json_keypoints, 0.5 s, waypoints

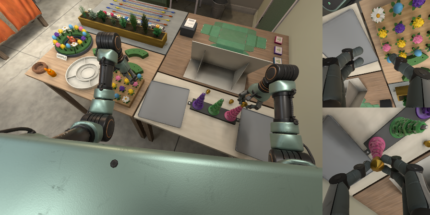R 484 -394 189, 0 0 -100, 78 62 -1, 18, tips 0 -18 145, 12 17 146, -12 17 147. L 556 230 229, 9 -7 -99, 59 81 -1, 50, tips 0 34 146, 12 -33 147, -12 -33 147. Base. Camera 116 6 815, 43 5 -90, 10 -99 0
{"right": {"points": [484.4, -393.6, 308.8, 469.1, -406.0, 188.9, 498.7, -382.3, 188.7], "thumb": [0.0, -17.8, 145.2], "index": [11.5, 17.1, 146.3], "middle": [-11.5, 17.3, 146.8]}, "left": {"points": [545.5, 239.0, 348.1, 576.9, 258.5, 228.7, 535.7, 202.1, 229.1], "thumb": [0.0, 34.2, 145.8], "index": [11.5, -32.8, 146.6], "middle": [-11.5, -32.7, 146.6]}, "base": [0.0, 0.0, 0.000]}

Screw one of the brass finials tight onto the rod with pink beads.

{"right": {"points": [484.0, -392.5, 308.5, 473.3, -387.6, 188.5, 494.0, -397.5, 188.4], "thumb": [0.0, -0.7, 137.9], "index": [11.5, 4.8, 141.8], "middle": [-11.5, 3.8, 142.1]}, "left": {"points": [545.8, 238.9, 348.0, 577.2, 258.4, 228.6, 535.8, 201.9, 229.0], "thumb": [0.0, 34.3, 145.8], "index": [11.5, -32.5, 146.5], "middle": [-11.5, -32.5, 146.5]}}
